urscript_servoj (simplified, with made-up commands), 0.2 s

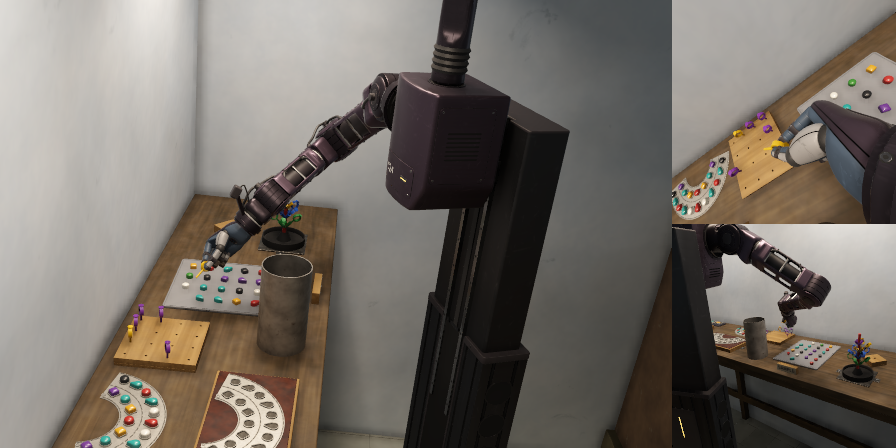R joints 0 59 -38 116 10 -40 153, 436 -210 987, 53 71 -47, 46 -70 -55, 0, tips 12 31 105, 14 41 105, 5 37 58, -8 35 51, -18 33 47. Torso joints 861. Base. Camera 683 1199 1740, -32 -86 -41, -95 31 10
servoj([0.0068, 1.0304, -0.6566, 2.0250, 0.1781, -0.7058, 2.6693])
rq_move(255)
set_thumb([0.012, 0.031, 0.105])
set_index([0.014, 0.041, 0.105])
set_middle([0.005, 0.037, 0.058])
set_ring([-0.008, 0.035, 0.051])
set_little([-0.018, 0.033, 0.047])
set_torso([0.861])
set_base([0.000, 0.000, 0.0000])

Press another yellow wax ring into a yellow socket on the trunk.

servoj([-0.2729, 1.0493, -0.3940, 2.0513, 0.1362, -0.7212, 2.6879])
rq_move(254)
set_thumb([0.013, 0.036, 0.103])
set_index([0.015, 0.038, 0.103])
set_ring([-0.009, 0.034, 0.052])
